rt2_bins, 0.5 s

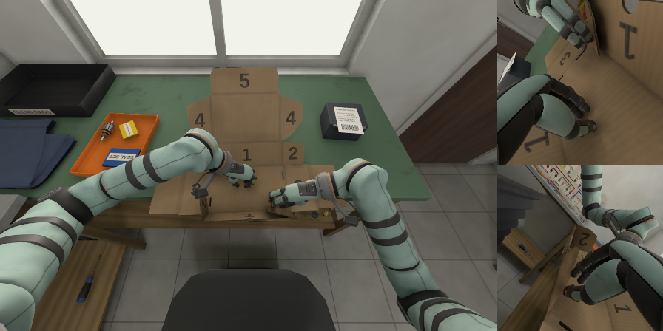R 353 -78 798, 0 42 -91, -1 91 42, 14, tips 13 26 105, 18 52 105, 3 52 105. L 422 20 776, 7 5 -100, -11 99 4, 13, tips 13 -26 105, 18 -52 105, 3 -52 106. Base. Head 0 45. Camera 189 0 1262, 52 0 -85, 0 -100 0

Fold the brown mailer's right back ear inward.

0 150 86 133 140 120 128 210 128 128 128 128 128 127 128 128 128 128 128 128 128 128 128 201 128 128 128 128 128 128 128 128 128 128 128 128 128 128
